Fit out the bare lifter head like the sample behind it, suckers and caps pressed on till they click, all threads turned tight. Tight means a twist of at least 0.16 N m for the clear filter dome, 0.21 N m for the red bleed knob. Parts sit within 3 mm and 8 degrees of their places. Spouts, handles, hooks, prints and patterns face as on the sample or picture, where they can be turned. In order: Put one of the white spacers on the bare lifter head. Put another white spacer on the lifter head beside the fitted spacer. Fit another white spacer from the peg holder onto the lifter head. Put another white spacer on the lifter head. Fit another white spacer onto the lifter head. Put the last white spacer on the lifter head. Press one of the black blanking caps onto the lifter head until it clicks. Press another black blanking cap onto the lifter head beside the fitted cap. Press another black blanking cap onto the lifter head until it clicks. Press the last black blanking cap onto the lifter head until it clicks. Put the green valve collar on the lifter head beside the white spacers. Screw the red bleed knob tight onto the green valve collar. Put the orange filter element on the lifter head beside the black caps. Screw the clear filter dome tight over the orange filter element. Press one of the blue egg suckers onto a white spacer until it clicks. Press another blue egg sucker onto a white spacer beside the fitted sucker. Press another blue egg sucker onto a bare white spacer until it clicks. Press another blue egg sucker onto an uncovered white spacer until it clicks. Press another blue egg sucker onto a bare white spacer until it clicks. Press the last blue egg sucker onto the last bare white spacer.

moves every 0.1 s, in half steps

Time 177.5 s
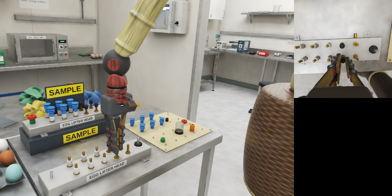C518 R479595422500600500576500566013e542441417

R504526498
R504528498
hold
hold
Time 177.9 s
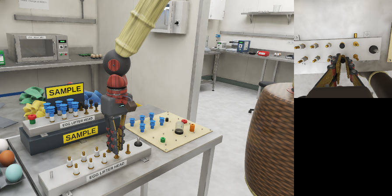C518 R479595422500600500576500565013e541442417

hold
R504516498
R504506498
R504498498
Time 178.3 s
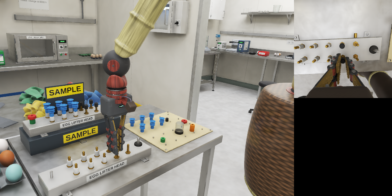C518 R479595422500600500576500565013e541442417

R504492498
R504490498
hold
hold
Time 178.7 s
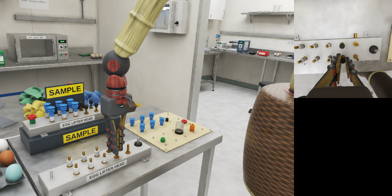C518 R479595422500600500576500566013e542441416

R504490498500500500514
hold
hold
hold
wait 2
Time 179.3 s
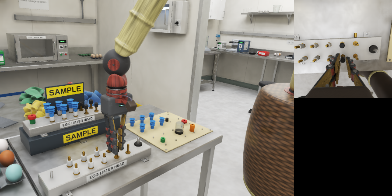C518 R480595421500600500576500566019e542440416

hold
hold
R502490500
R502476500
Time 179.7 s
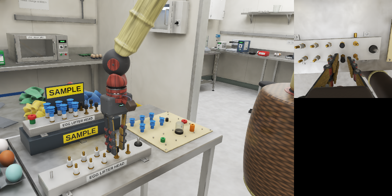C518 R480594421500600500576500566027e542440416

R509464514
R523460537
R538468565
R549482588
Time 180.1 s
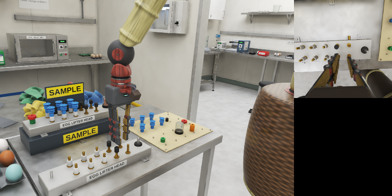C518 R483587429500600500575500566027e546434421

R556496598
R558504600
R556504600
R556504598502500500500
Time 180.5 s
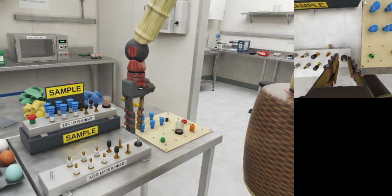C518 R493588448500600499576500565027e552432433

R556502598
R556502600
R556502600
R556504600
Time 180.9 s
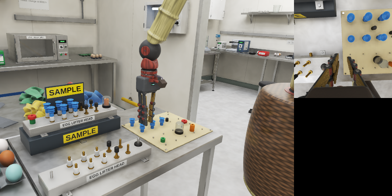C518 R506589472500600499576500565027e558432446

R554504600
R554504600
R556504600
R556504600
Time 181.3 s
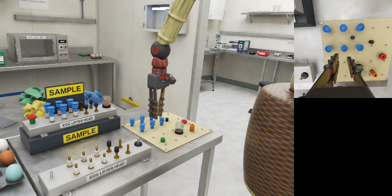C518 R518591493500600500576500566027e564434459

R554504598
R552506596
R547512584
R539518568
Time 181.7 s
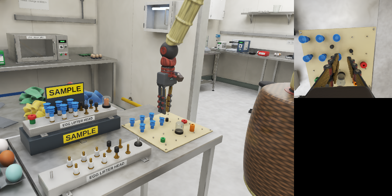C518 R529593513500600500576500566027e570438471

R526520545
R515518523
R506512506
Re489510516
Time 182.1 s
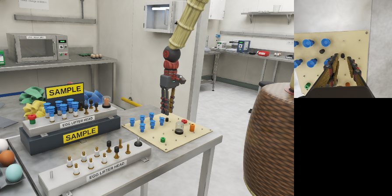C518 R532598520501600500576500566027e571442476

R502498500500500502500
R502496500
hold
hold
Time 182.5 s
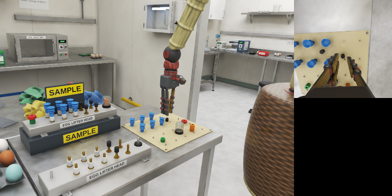C518 R532598520500600500576500565027e571441476

R502514498
R502530498
R504540498
R502534500
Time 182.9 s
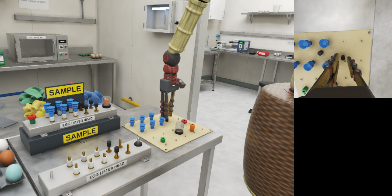C518 R532603520500600500576500566027e570446478

R504522498
R504508498
R504500498
hold
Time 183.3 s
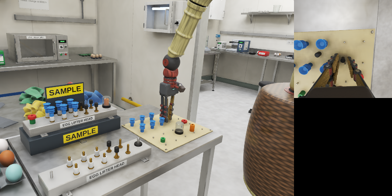C518 R532607520500600500576500566027e569448479

R502498500500500500473
hold
hold
hold
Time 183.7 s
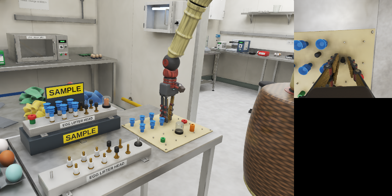C518 R532607520500600500576500566027e569449479

hold
hold
hold
hold
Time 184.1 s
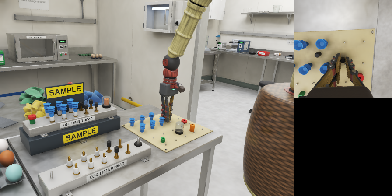C518 R532607520500600500576500566014e569449479

hold
hold
hold
hold
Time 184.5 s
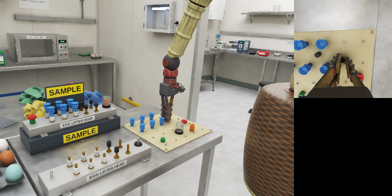C518 R532607520500600500576500566013e569449479

R502482500
R500464496
R491442482
R479430461
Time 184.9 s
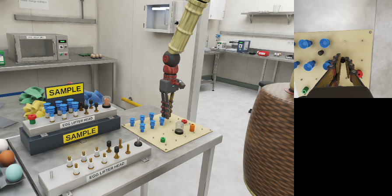C518 R531601518500600500576500566013e570443476

R462436437
R451454418
R445474408
R443484406
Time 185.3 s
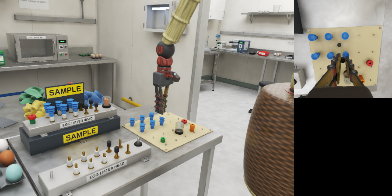C518 R521591502500600501575499566013e566435464

R443488406
R443488406
R446490404
R444490404
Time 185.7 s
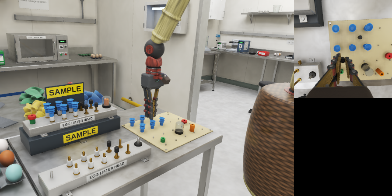C518 R508589482500600500576500566013e559433452

R443490406
R441490406
R443490406
R443490406500500500500
